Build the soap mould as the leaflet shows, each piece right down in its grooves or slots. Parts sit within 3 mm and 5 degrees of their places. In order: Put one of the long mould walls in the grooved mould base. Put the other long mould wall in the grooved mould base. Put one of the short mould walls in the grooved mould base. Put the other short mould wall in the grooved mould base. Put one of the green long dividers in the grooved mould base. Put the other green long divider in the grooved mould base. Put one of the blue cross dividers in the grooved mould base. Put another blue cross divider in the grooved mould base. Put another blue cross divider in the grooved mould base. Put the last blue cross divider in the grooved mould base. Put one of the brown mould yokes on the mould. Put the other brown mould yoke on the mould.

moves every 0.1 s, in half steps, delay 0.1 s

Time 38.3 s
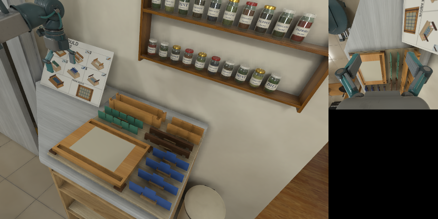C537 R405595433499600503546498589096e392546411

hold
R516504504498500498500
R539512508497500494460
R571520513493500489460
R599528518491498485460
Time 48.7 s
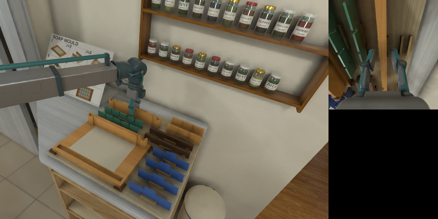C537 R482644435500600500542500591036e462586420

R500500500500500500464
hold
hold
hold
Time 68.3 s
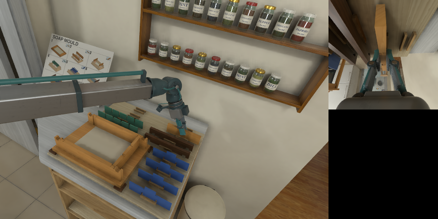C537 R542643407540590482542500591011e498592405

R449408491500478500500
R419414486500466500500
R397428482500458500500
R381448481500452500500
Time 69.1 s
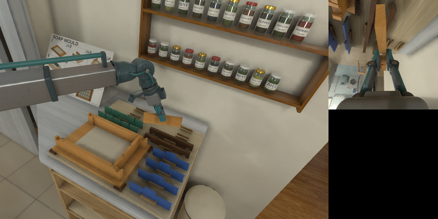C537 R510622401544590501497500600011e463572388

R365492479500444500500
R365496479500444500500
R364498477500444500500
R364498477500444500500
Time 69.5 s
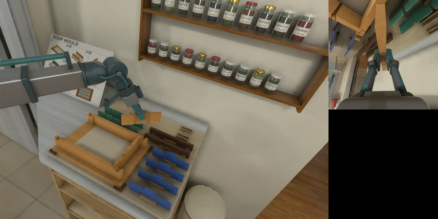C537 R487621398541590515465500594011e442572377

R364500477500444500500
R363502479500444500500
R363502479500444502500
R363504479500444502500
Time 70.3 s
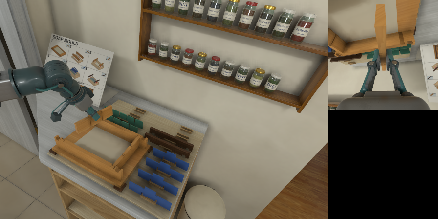C537 R445622391526590536418501558011e411573359

R423518487500468502500
R454514494
hold
R494502499500496500500
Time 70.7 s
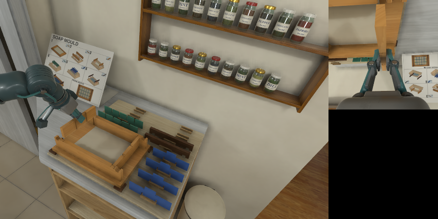C537 R433625389519590539410500543011e401575354

hold
hold
hold
R500504500
R500510500502502500500
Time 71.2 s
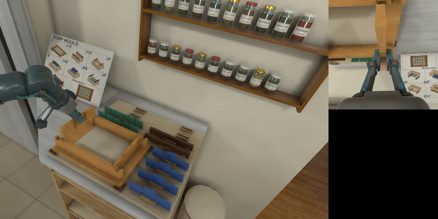C537 R432625389519590540409500542011e400576354

R500518500
R500522500
R500534500
R498544500
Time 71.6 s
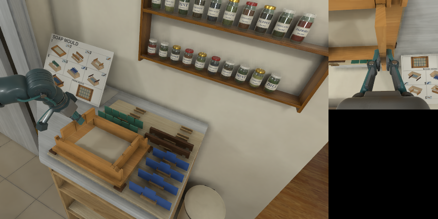C537 R432628389519590540409500543011e400578354

R500552500
R500552500
R500544500
R498534500
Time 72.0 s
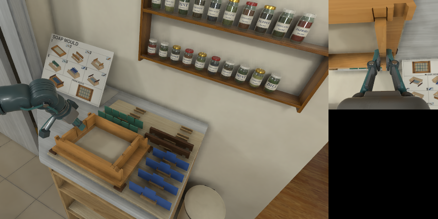C537 R432637389519590540409500543011e400585354

R498522500
hold
hold
hold
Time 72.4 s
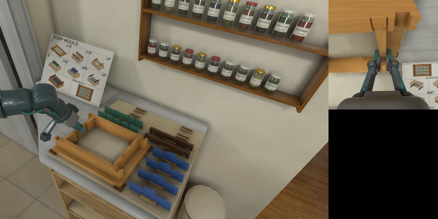C537 R432640389519590540409500543011e400587354

R500504500500500502523
hold
hold
R500500500
hold
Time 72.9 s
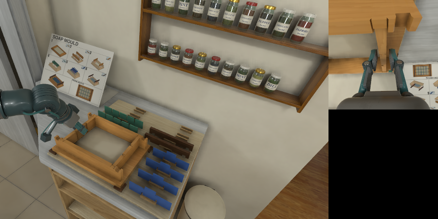C537 R432640389518590540409499542033e400588354

hold
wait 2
R500476500
R504454504500504500492
R520442520500522498500
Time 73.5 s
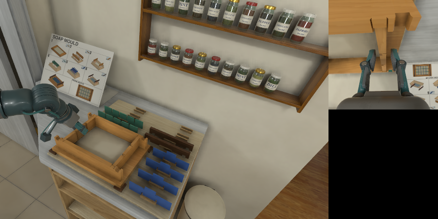C537 R432639389518590540409499543034e400587354

R537448538500544498500
R553462553500562498500
R561474560502572498500
R562484564502576498500
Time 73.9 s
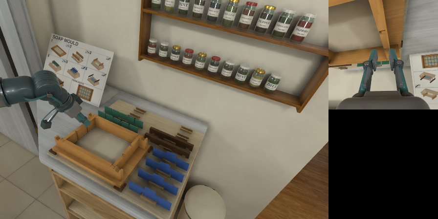C537 R438630395528590534423500564026e402579364

R562492564502576498500
R562496564502576498500
R562498564502576496500
R562500564500578496500
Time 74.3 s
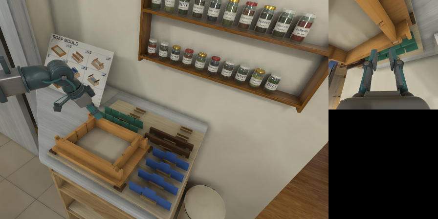C537 R449629406540589520457500590026e407579381

R562502564500578498500
R562504564500578498500
R560508562500576498500
R558514562500574496500
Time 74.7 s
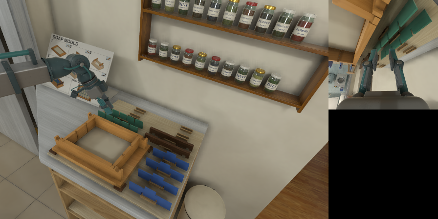C537 R459629416546589500500500600026e416579401

R553522555500568496500
R542530546500554498500
R529534533500540498500
R516528518
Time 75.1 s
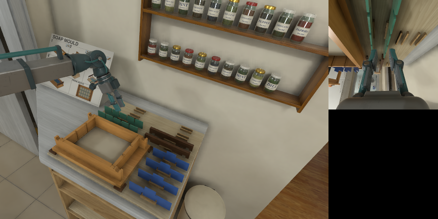C537 R467632424545588485533500594026e424582415

hold
R504506502500504500500
hold
hold
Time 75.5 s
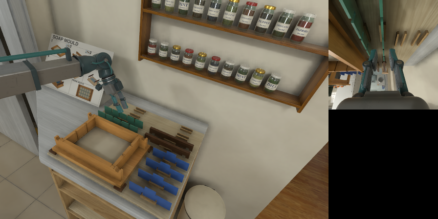C537 R469636427543588480542500591026e427585420

R500500500
R500512500
R500536500
R500552500
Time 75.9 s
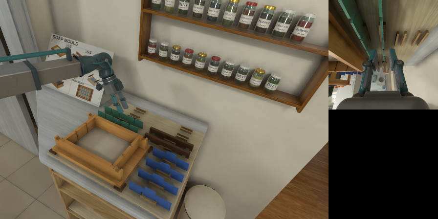C537 R469636427543588480542500591026e427586420

R500556500
R500542500
R500524500
hold
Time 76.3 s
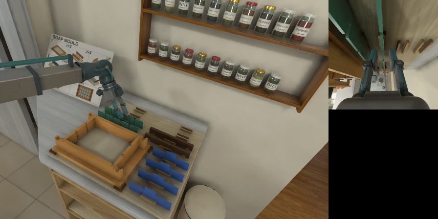C537 R469645427543588480542500591026e427593420

hold
R500500500500500502474
hold
hold
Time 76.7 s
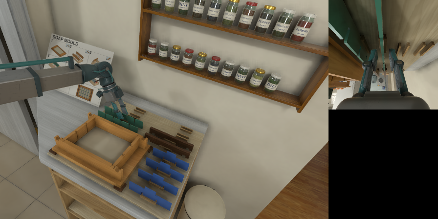C537 R469646427543588480542500591026e427594420

hold
hold
hold
hold
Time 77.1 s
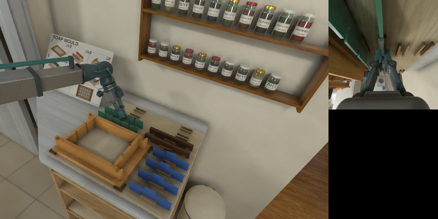C537 R469646427543588480542500591003e428594420

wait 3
R500474498
R498444496
R496410480
R492394461
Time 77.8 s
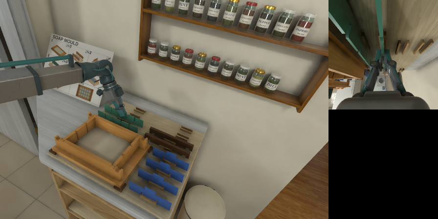C537 R469642427543588480542500591003e427591420

R487400428
R480418400
R474448375
R473474365
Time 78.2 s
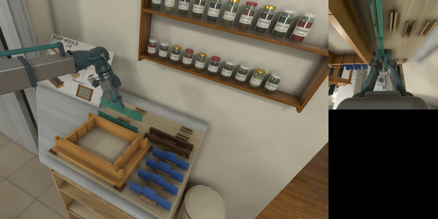C537 R467626417542588480542500591003e425577411

R473494363500500498500
R474506371
R478518393
R483524422
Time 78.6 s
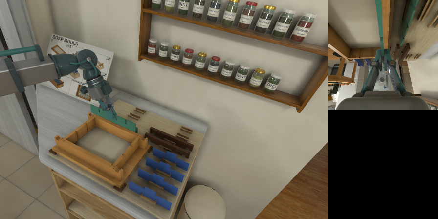C537 R463623394543588481542499591003e419574390

R490520455
hold
hold
hold
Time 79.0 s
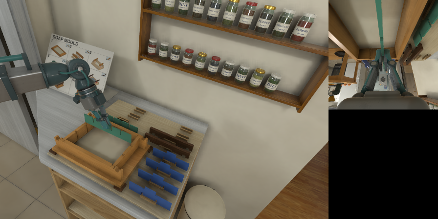C537 R460626384543588480542500591003e416577380

hold
R500506498
R502512498498500502500
R502518498
R500524500
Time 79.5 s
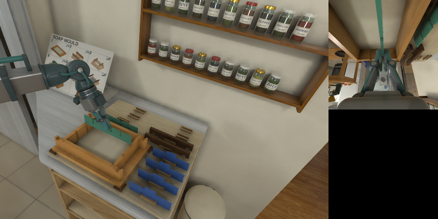C537 R461628384543588480542500591003e417579381

R500534500500500500500
R500542500
R500548500
R500550500
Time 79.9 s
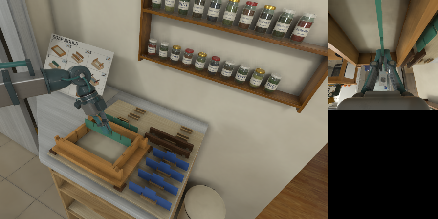C537 R461634384543588480542501591003e417584381

R500544500
R500534500
R500522500
hold
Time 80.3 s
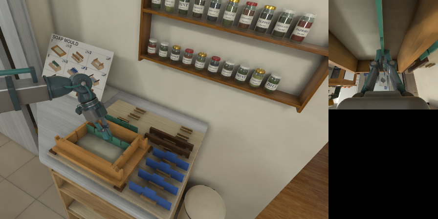C537 R461641384543588480542500591003e417589381

hold
hold
R500504500500500500520
hold
hold
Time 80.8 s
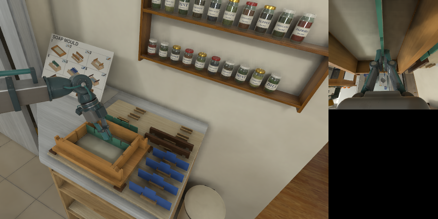C537 R461641384543588480542500591004e417589381

hold
hold
hold
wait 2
R500474500
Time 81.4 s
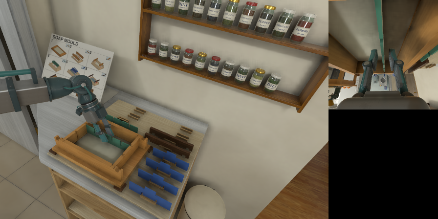C537 R461641384543588480542500591026e417590381

R499450506
R503430532
R506428567
R510448601
